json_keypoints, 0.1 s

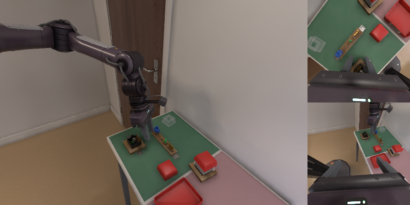R 359 -138 220, 12 75 -65, 99 -7 11, 110. L 527 168 85, 20 -16 -97, -68 -74 -2, 35. Camera 373 -240 529, 32 76 -56, 93 -37 2
{"right": {"points": [344.7, -227.5, 299.0, 294.5, -133.6, 213.6, 423.5, -142.3, 227.3]}, "left": {"points": [503.3, 186.7, 200.9, 508.3, 147.8, 84.2, 545.5, 188.4, 85.3]}}

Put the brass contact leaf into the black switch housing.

{"right": {"points": [344.8, -227.6, 298.8, 294.7, -133.7, 213.4, 423.7, -142.4, 227.2]}, "left": {"points": [511.5, 175.3, 198.7, 524.7, 137.3, 82.4, 555.0, 183.2, 83.8]}}
